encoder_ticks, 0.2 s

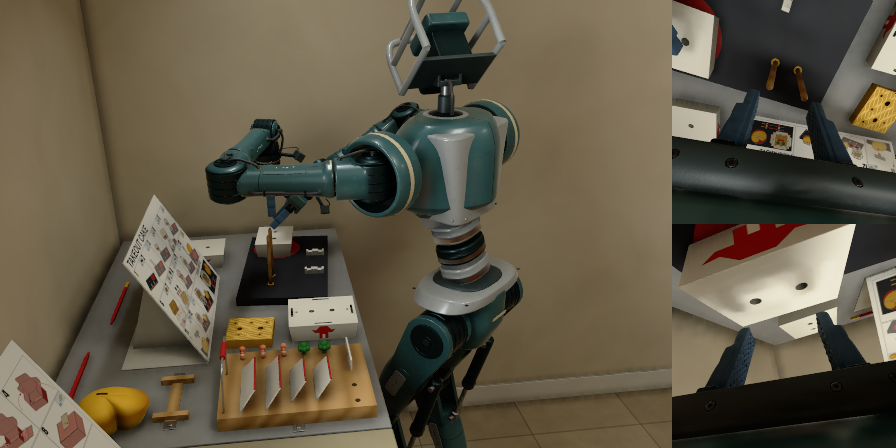R joints 88 16 -115 82 -122 27 52, 585 45 113, 49 49 -72, -65 76 7, 63. L joints 89 45 -83 107 -89 96 -70, 442 182 230, -1 -1 -100, -76 65 0, 49. Torso joints 435. Base. Camera -769 1216 836, 63 -67 -38, -73 -68 -2
3052,2226,737,2976,660,2350,2645,63,3055,2565,1103,3260,1040,3135,1255,49,435,0,0,2048

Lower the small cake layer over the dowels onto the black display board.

3060,2234,756,2962,791,2379,2678,66,3046,2541,1102,3206,1033,3119,1411,66,437,0,0,2048
